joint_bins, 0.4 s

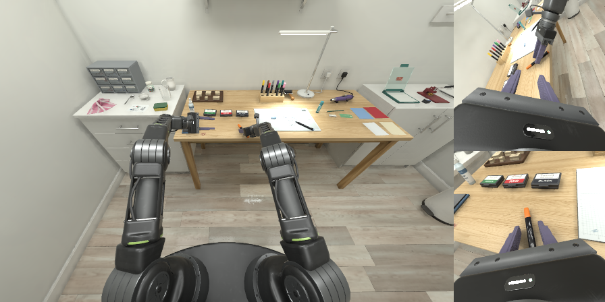R joints -18 72 -43 55 89 30 96, 855 -120 19, 73 32 -60, 40 -92 -1, 44. L joints -9 61 -37 57 87 68 15, 776 83 131, 46 -80 -39, -64 0 -76, 44. Torso joints 424. Camera 54 0 682, 67 0 -74, -1 -100 0

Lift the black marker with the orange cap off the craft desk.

128 128 128 128 128 128 129 10 128 128 128 128 128 128 128 102 128
